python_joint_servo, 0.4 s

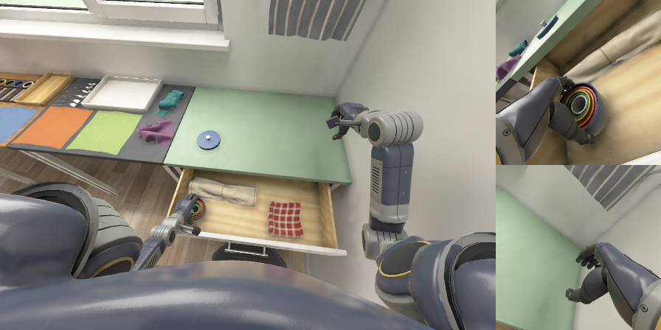R joints 49 35 -48 115 20 -84 15, 526 -242 1068, 26 0 -97, 97 0 26, 60, tips 15 9 124, 21 84 125, 4 84 125, -12 84 122, -27 87 109. L joints -30 -42 23 88 24 -6 -4, 271 292 690, 12 0 -99, -99 0 -12, 96, tips 15 8 123, 21 -114 118, 4 -112 122, -13 -109 121, -28 -107 101. Torso joints 651. Base. Head 7 60. Camera 98 8 1495, 49 6 -87, 12 -99 0
right.servo_j([0.850, 0.614, -0.836, 2.012, 0.354, -1.472, 0.259])
right.gripper.move(0.060)
right.move_thumb(0.015, 0.009, 0.124)
right.move_index(0.021, 0.084, 0.125)
right.move_middle(0.004, 0.084, 0.125)
right.move_ring(-0.012, 0.084, 0.122)
right.move_little(-0.027, 0.087, 0.109)
left.servo_j([-0.527, -0.735, 0.402, 1.534, 0.416, -0.103, -0.068])
left.gripper.move(0.096)
left.move_thumb(0.015, 0.008, 0.123)
left.move_index(0.021, -0.114, 0.118)
left.move_middle(0.004, -0.112, 0.122)
left.move_ring(-0.013, -0.109, 0.121)
left.move_little(-0.028, -0.107, 0.101)
torso.move(0.651)
base.move(0.000, 0.000, 0.000)
head.move(0.119, 1.049)

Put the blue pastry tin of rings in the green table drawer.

right.servo_j([0.849, 0.614, -0.836, 2.011, 0.354, -1.471, 0.259])
right.move_index(0.021, 0.085, 0.125)
right.move_middle(0.004, 0.085, 0.125)
right.move_ring(-0.012, 0.085, 0.122)
left.servo_j([-0.533, -0.726, 0.404, 1.519, 0.416, -0.096, -0.067])
left.gripper.move(0.092)
left.move_thumb(0.014, 0.001, 0.124)
left.move_index(0.020, -0.111, 0.119)
left.move_middle(0.004, -0.107, 0.123)
left.move_ring(-0.013, -0.108, 0.120)
left.move_little(-0.028, -0.108, 0.101)
